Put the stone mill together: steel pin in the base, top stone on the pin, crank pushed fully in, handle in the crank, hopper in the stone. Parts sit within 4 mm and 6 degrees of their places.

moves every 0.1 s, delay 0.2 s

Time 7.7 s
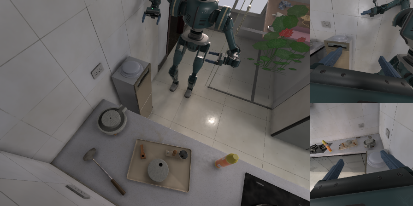C558 R489660541474528408404500527110e510612660 L607701489410507543544511589110e685725528

hold
L502495504
L506486510
L510478517
L512471522
L511473521
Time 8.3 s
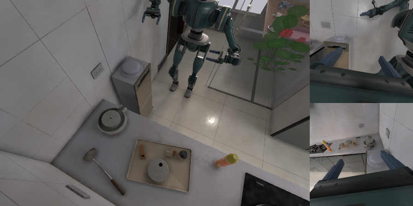C558 R489660541474528408404500527110e510612660 L609696493410507543544511589110e688724530

L509478515
L506487509
hold
hold
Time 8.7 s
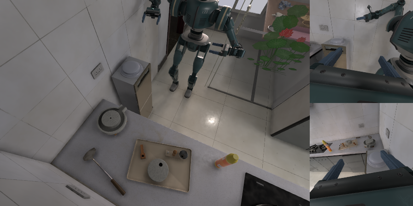C558 R489660541474528408404500527110e509612660 L613686500410507543544511589110e692722532

hold
B502501500
B506502500
B512504500
B518506500
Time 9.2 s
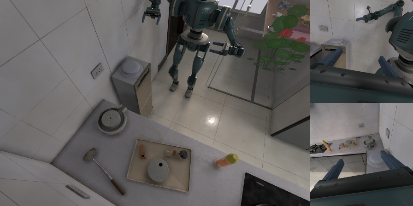C558 R489660541474528408404500527110e509612659 L613686499410506543544511589110e692722531

B525509500
B531511500
B536512500
B541514500
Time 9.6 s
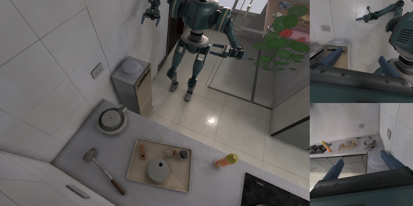C558 R487660532474528408404500527110e508612648 L611686490410506543544511589110e690722521

B546516500
B550518501
B554519501
B558520500
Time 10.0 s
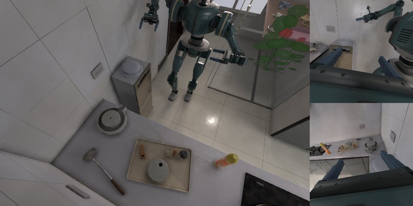C558 R483660513474528408404500527110e504612628 L608686471410506543544511589110e687722501

B562521500
B564522500
B566523500
B568524500
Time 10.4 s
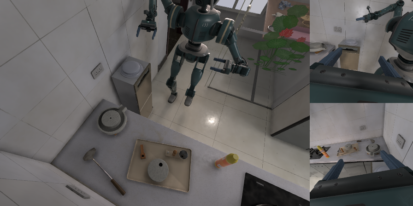C558 R479660486475528408404500526110e499612601 L603686444410506543544511589110e682722473

B569524501
B569524501
B570524500
B569524500
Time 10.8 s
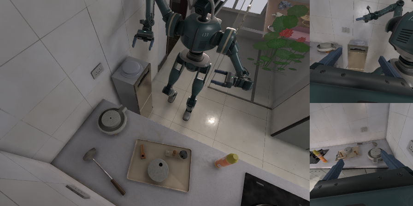C558 R474660455475528407404500526110e493612570 L598686414410506543543511589110e676722443

B568524500
B566523500
B564522500
B562521501
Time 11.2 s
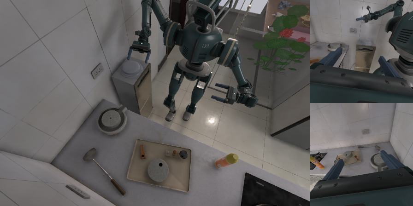C558 R468660424475528407404500526110e488612539 L593686383410506543543511589110e671722412

B558520501
B555519500
B550518500
B547516500
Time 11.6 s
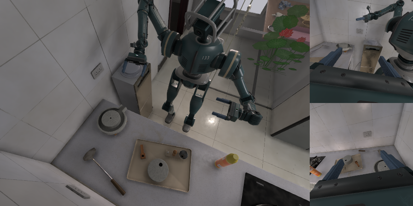C558 R463660396475528407403500526110e483612512 L588686355410506543543511589110e667722385

B541514500
B536513500
B531511500
B525509500
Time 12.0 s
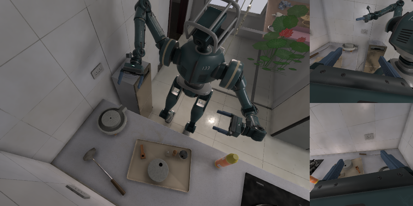C558 R460660376475528407403500526110e480612493 L584686335410506543543511589110e663722366

B519506500
B513504500
B507502500
hold
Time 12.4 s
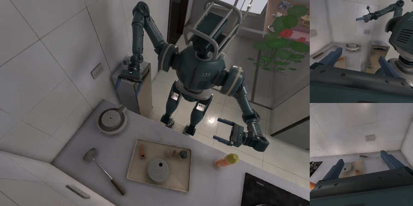C558 R458660365475528407403500526110e478612484 L583686325410506543543511589110e662722357

hold
hold
hold
hold
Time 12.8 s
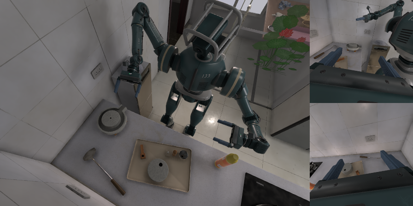C558 R458660365475528407403500526110e478612483 L582686324410506543543511589110e661722357

hold
R499500500
R497500500499498499500
R495500500498497499500
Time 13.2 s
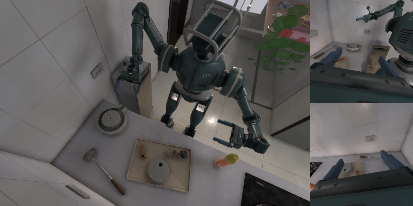C558 R458660365475528407403500526110e478612483 L582686324410506543543511589110e661722357

R494501500498496498500
R493503499498494498500
R492505499498493498500
R491509498498492497500
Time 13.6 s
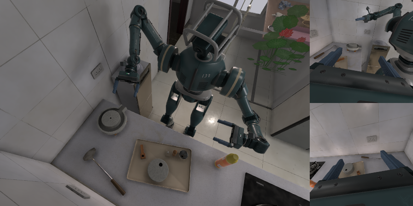C558 R455661364482526405402503520110e472620487 L582686324410506543543511589110e661722357

R492514497499491497500
R494520495499489498500
R498526493500488499500
R502532490502487499500e475546493
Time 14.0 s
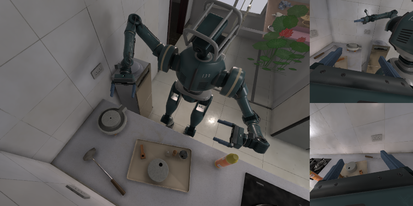C558 R452667363496525403400506506110e463636489 L582686324410506543543511589110e661722357

R506538488503485499500
R512543485504484500500
R518545482505482502500
R524548481507481503500
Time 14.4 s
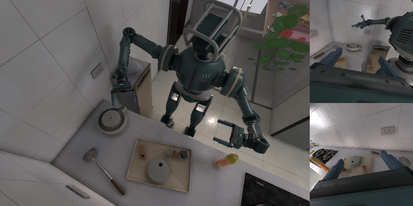C558 R455683358517528406402508484110e452656484 L582686324410506543543511589110e661722357

R528550481508481504500e483544467
R531549482508481505500e487537464
R533545482508480506500e489529461
R534544485508481507500e492525461
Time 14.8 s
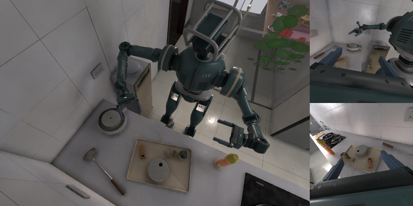C558 R467704349541540418410505457110e445674470 L582686324410506543543511589110e661722357

R532539487508482508500e495521463
R529535490507484508500e497516465
R525530492506486508500
R521525494506488507500
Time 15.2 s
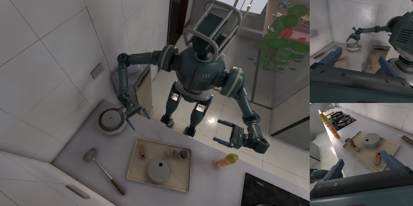C558 R481722344556554437424502435110e443684453 L582686324410506543543511589110e661722357

R516519496505490506500
R511514498503493505500
R506508499502496503500
R503503499501498501500
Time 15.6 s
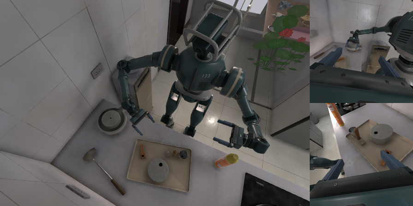C558 R488731342559563450435500424110e443687443 L582686324410506543543511589110e661722357

hold
hold
R506503494500500500460
R513507487500500500460
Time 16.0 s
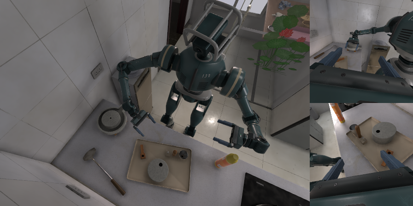C558 R489732341559564451437500423110e443688442 L582686324410506543543511589110e661722357

R520512479500500500460
R523515474500500500460
R528517470500500500460e509511465
R529517467499501500460
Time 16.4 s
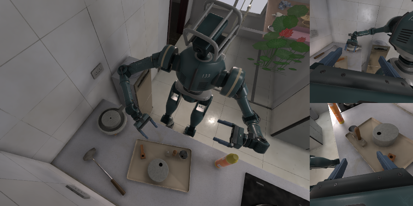C558 R497736333560564452437500422079e446692433 L582686324410506543543511589110e661722357

R530518466499501500460
R530519468500500500462
R526520473
R521520479
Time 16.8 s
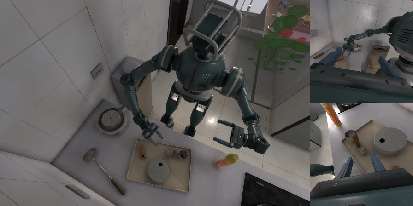C558 R510744319560564451437500423043e452698417 L582686324410506543543511589110e661722357

R515517485
R510513491
R504508496
hold
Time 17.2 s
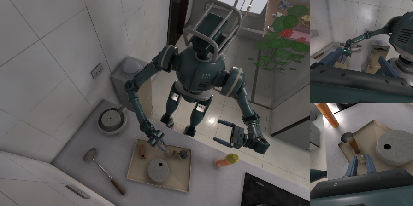C558 R517752313559564451437500423023e459702409 L582686324410506543543511589110e661722357

R500500500
hold
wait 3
R502508499
R505516497500501500500
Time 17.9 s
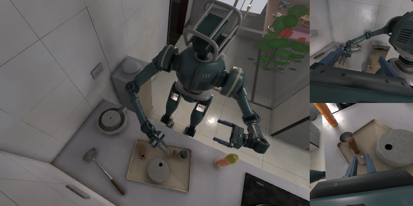C558 R518752312559564451437500423023e459702408 L582686324410506543543511589110e661722357

R508519495
R509518493
R509516493
R508512494
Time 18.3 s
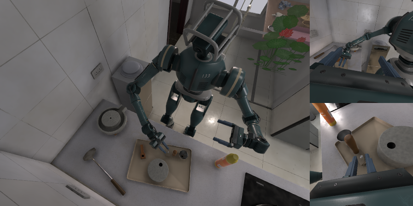C558 R520758311559564451436500423023e463706406 L582686324410506543543511589110e661722357

R504507497
hold
R500500500
R500499500500500500476
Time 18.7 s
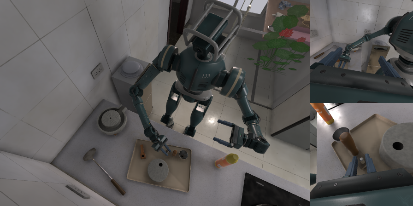C558 R523763309559564451436500423023e466708405 L582686324410506543543511589110e661722357

hold
R500500500
hold
hold
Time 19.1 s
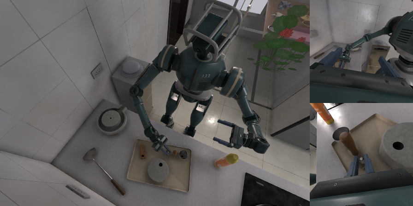C558 R523763309559564451436500423011e466708404 L582686324410506543543511589110e661722357

hold
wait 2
R500489500
R499478501
R494470503500502501500
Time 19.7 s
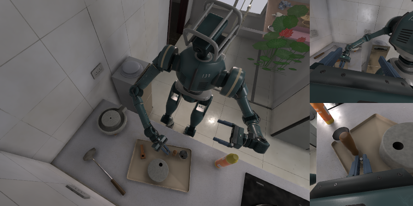C558 R523761309559564451436500423010e465707405 L582686324410506543543511589110e661722357

R487469507500505500500
R472476515500510500500
R459486523500514500500
R453491526500516500500
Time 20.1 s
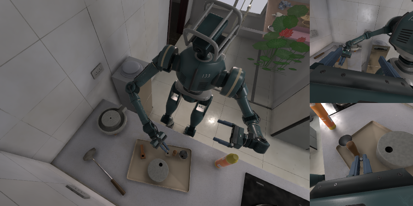C558 R516749312554565446430499429010e457700410 L582686324410506543543511589110e661722357

R452491527500517499500
R452491526500518499500e482484543
R452492526500518500500
R451491527500518500500
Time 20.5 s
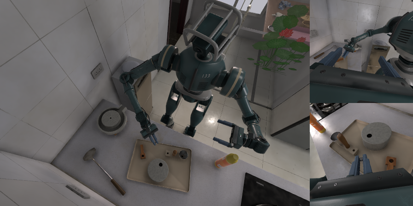C558 R496745323539564434414500449010e447694428 L582686324410506543543511589110e661722357

R452491527501517500500
R451492527501517500500
R451492527500518500500
R451492527500518500500
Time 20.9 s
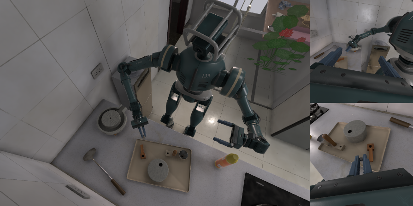C558 R474742335521565426404500473010e444688446 L582686324410506543543511589110e661722357

R451491527500518500500
R451491527500517500500
R451491528500517500500
R451491528500517500500
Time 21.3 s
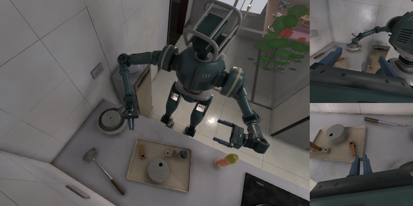C558 R453738347501564423400500499010e444682461 L582686324410506543543511589110e661722357

R451492529500517500500
R450492529500518501500
R451492528500517501500
R455498527501515500500
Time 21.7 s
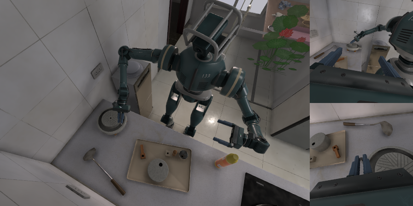C558 R431734359481564426403500525010e446674471 L582686324410506543543511589110e661722357

R460504524500512500500
R472509517500507500500
R483511510
R492507504
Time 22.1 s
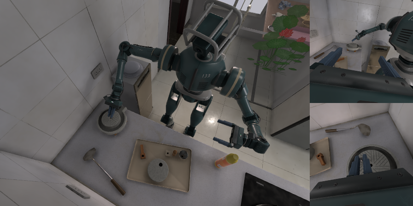C558 R414735369469564430409500541010e447671475 L582686324410506543543511589110e661722357

R498503501
hold
hold
hold
hold
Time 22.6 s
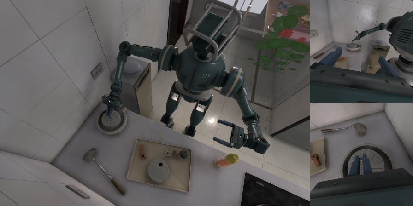C558 R412737370468564430409500541010e447671475 L582686324410506543543511589110e661722357

hold
R500505503
R500509505
R500510505
R500508502
R500508500
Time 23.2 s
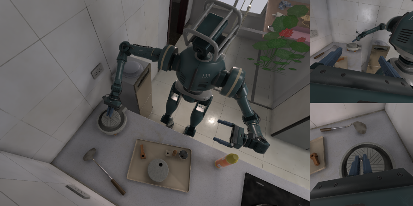C558 R412740371468564430409500541010e447671475 L582686324410506543543511589110e661722357

R500507500
R500508501
R500510500
hold
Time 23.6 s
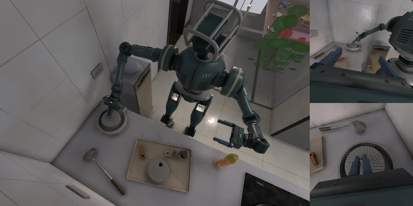C558 R412742371468564430409499541010e447672474 L582686324410506543543511589110e661722357

hold
hold
R501510501
R501514501
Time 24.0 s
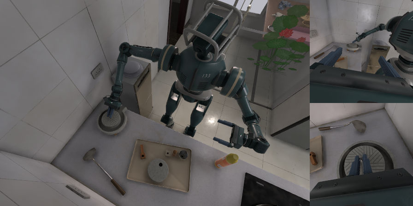C558 R412743371468564430409499541010e447673474 L583686324410506543543511589110e661722357

R501516501
R500516501
R500516501
R501516501
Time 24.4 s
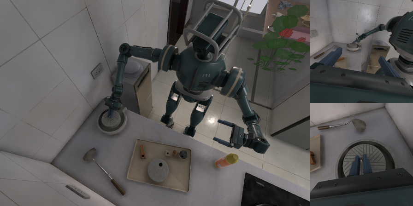C558 R412746371468563430409499541010e447674473 L583686324410506543543511589110e661722357

hold
hold
hold
R501506501
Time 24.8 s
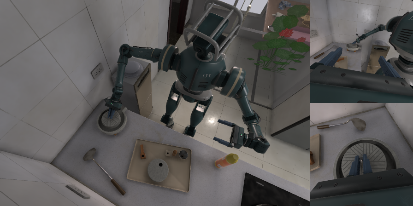C558 R412748371468563429409499541010e447675473 L583686324410506543543511589110e661722357

R501502501502500498511
R501501501
R500498499500500500500
hold
R500500500
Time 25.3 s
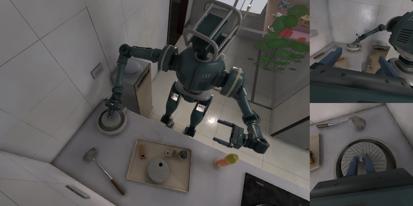C558 R412748371469564430409500541021e447675473 L582686324410506543543511589110e661722357

hold
hold
Le507495500
Le518485500
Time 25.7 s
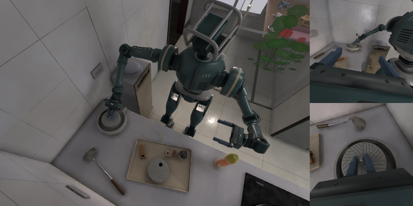C558 R412748371468564430409500541021e447675473 L582686324410506543543511589110e661722357

Le525477499
Le526473499
L500500500e524472498
Le522471498
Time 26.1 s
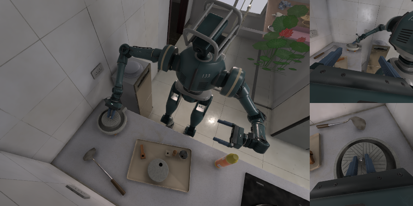C558 R412748371468564430409500541021e447675473 L582686324410507543543511590110e671714356

Le515478498
hold
hold
R501499501 L498500500500500500460
